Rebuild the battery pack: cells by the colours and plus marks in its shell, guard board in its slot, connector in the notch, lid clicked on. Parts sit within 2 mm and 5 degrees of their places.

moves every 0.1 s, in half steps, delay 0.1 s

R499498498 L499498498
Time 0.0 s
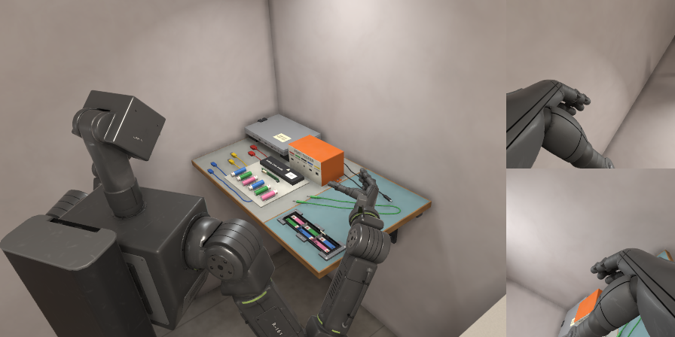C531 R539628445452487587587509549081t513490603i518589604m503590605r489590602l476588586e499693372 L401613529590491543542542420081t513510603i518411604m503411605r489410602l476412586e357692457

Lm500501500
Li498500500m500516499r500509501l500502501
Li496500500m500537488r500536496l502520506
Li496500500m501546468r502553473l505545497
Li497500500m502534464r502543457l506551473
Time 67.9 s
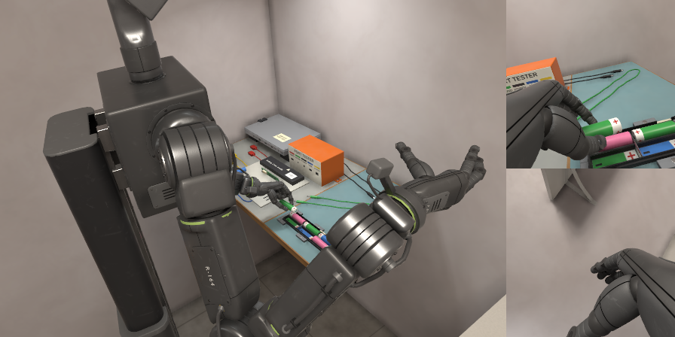C531 R555570373526487596596509475081t513490603i518589604m503590605r489590602l476588586e476634348 L503680490550582472426523437006t513473604i513447605m506462553r491464547l482465543e395626510

L509532482504528498500
L503520492
hold
L497502499
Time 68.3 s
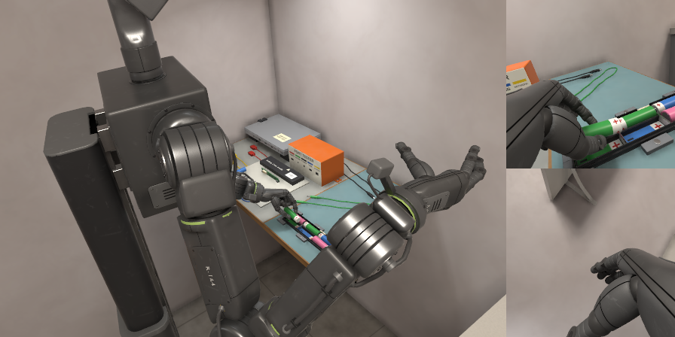C531 R555570373526487596596509475081t513490603i518589604m503590605r489590602l476588586e476634348 L504685487546582466417525450006t513473604i513447605m506462553r491464547l482465543e400626513

hold
hold
L498506501
L498512501500502500500
L496516502
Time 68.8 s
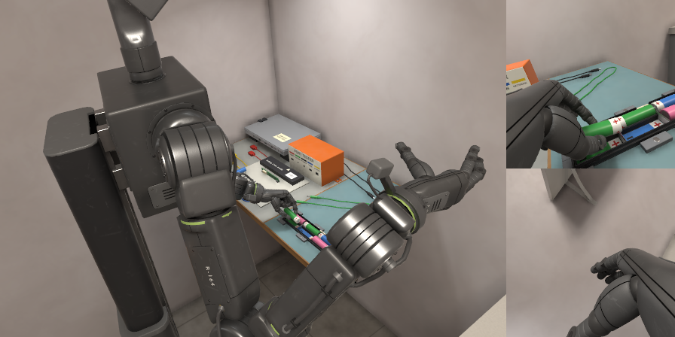C531 R555570373526487596596509475081t513490603i518589604m503590605r489590602l476588586e476634348 L504686487546582466417525450006t513473604i513447605m506462553r491464547l482465543e400626513

L496518500
L497514499
L499512498
L501506497
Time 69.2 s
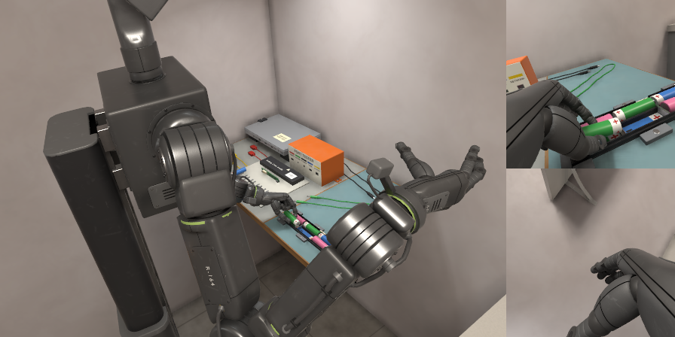C531 R555570373526487596596509475081t513490603i518589604m503590605r489590602l476588586e476634348 L504688487545582465417525451006t513473604i513447605m506462553r491464547l482465543e400627511

L502504495t502491498i501509498
Lt500497499i500503499
Lt500501500i500499500
Lt500501500i500499500
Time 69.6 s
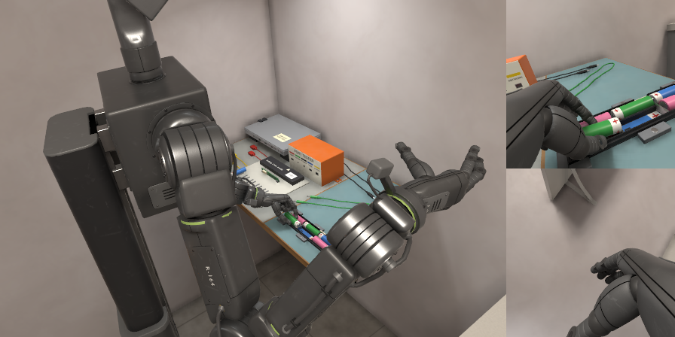C531 R555570373526487596596509475081t513490603i518589604m503590605r489590602l476588586e476634348 L504689486545582466417525451007t513474605i513447605m506462553r491464547l482465543e400628510

Lt500502500i500498500
Lt500502500i500497500
Lt500502500i500497500
Li500497500
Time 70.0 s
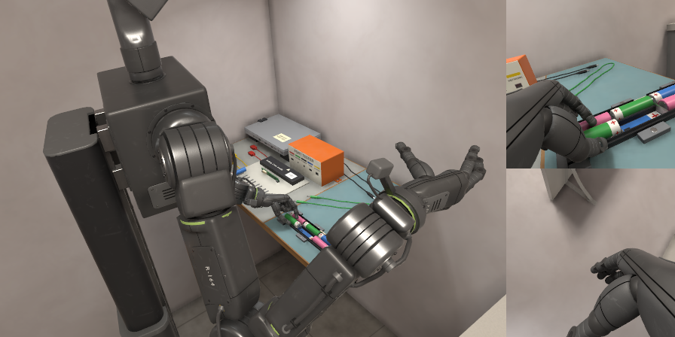C531 R555570373526487596596509475081t513490603i518589604m503590605r489590602l476588586e476634348 L504689486545582466417525451011t512477605i513445605m506462553r491464547l482465543e400628510

Li500497500
Li500497500
L500498500t500496500i500500501m499501509r500502509l501502507
L501490502496494506500t500494500i499502501
L501480502491488513500i500503501l500501506
L500474504488484521500t500495500i500506500m500500503
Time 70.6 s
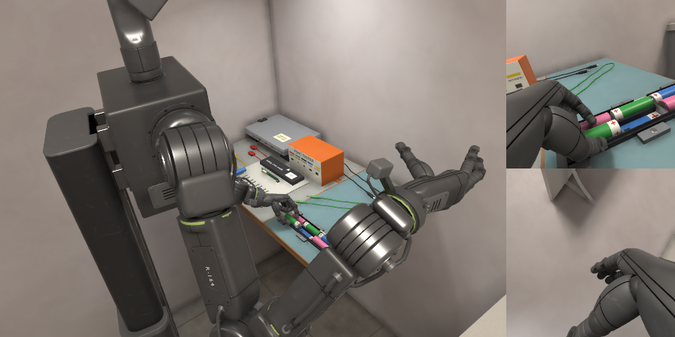C531 R555570373526487596596509475081t513490603i518589604m503590605r489590602l476588586e476634348 L504689486545582465417525450008t513475605i513444606m505463560r492466553l482467548e400628510

L498472505489484523500t500501500i501507500
L497480504493490517500t500502500i501507500
L496488502i501507500
Li501507499
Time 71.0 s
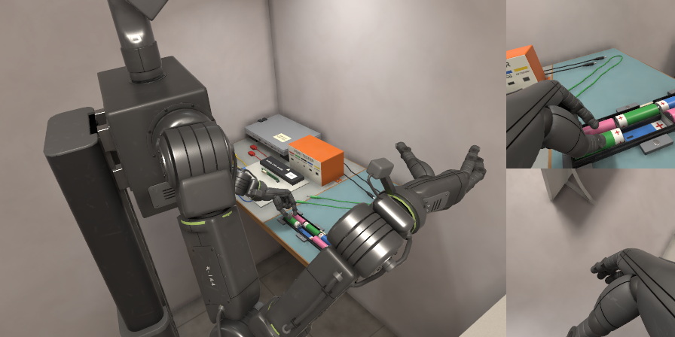C531 R555570373526487596596509475081t513490603i518589604m503590605r489590602l476588586e476634348 L504685487538585464419512442003t512473605i514451606m505463563r491466556l482467550e404625517

Lt501493499i501506498m500500499r500500499
Lt500497500i500503499m500500499r501500500
Lt500495500m500501500r501500500
Lt500496500m500500501r500500501
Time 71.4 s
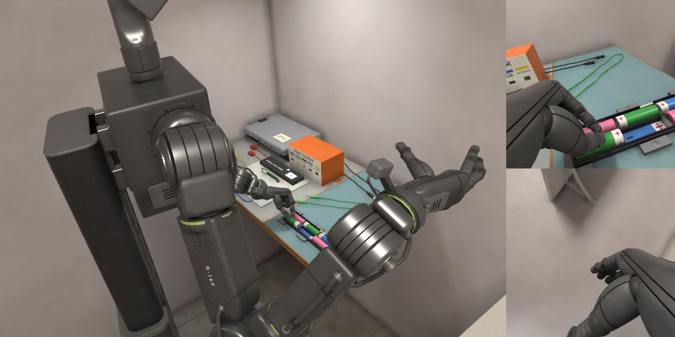C531 R555570373526487596596509475081t513490603i518589604m503590605r489590602l476588586e476634348 L504684487537585464420511442000t513470604i514458605m505463562r492466555l482467550e404625518

Lt500495500r499500500
L498506501i500500501
L500516504t500494498i501505498m500500499r500500499l500500499
L502524504498500501500t501489496i502512496m500500497r500500497l500500498
